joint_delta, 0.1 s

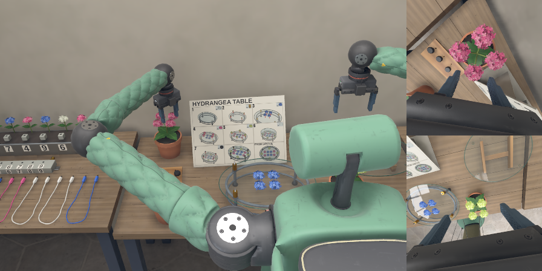R joints 111 53 -90 119 -71 99 -113, 631 -214 382, 0 0 -100, 0 -100 0, 110. L joints 108 54 -110 82 100 -86 65, 877 481 227, 0 0 -100, 64 -77 0, 60. Torso joints 590. Camera -555 257 1168, 80 5 -59, 1 -100 -7

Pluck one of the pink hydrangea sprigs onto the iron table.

L486502501502493512502501
